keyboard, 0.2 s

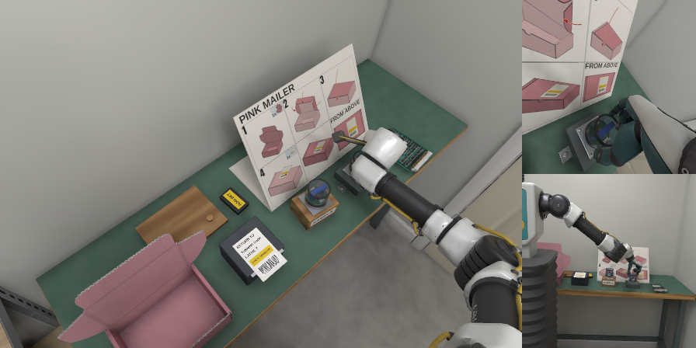R 295 827 580, 0 100 0, 32 0 95, 43, tips 15 7 124, 15 87 125, 6 43 74, -10 40 66, -21 39 59. Base. Camera 1738, 1 84 54, 100 -1 0

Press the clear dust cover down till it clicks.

> f1
